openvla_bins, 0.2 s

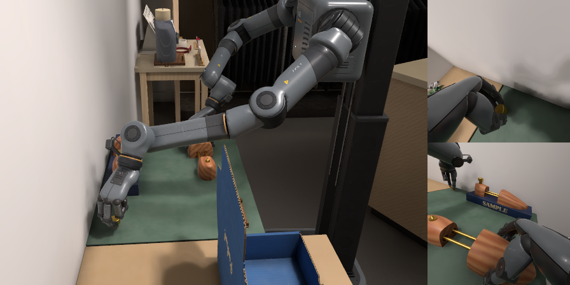R -51 4 1459, 6 100 5, -98 6 -16, 76, tips 17 1 124, 28 93 125, 6 94 125, -17 92 121. L -257 196 1067, -2 89 46, 39 -41 82, 16, tips 17 -30 123, 25 -63 124, 6 -62 124, -13 -40 62. Base. Camera 703, 2 -89 -46

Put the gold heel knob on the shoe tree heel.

128 128 128 128 128 128 163 128 128 128 128 128 128 128 128 128 128 129 128 137 111 131 128 133 130 4 128 130 129 128 127 129 128 127 129 128 128 127 128 128 128
